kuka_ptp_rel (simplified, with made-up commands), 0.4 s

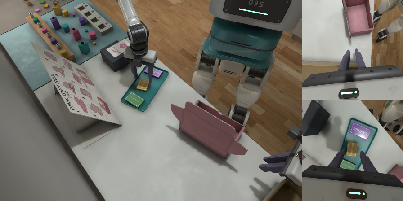R joints 72 84 -86 125 -99 79 -144, 333 -366 65, 0 1 -100, -10 100 1, 62. L joints 88 28 -84 52 -74 92 -82, 583 184 158, -13 -32 -94, -96 29 3, 21. Torso joints 352. Base. Camera 932 -30 910, -49 -25 -84, -39 92 -5

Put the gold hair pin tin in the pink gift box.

R: PTP_REL {A1 -0.06, A2 0.22, A3 -0.01, A4 -0.13, A5 0.05, A6 -0.11, A7 -0.34}
L: PTP_REL {A1 0.01, A2 -0.59, A3 -0.12, A4 -1.11, A5 0.04, A6 0.36, A7 0.14}
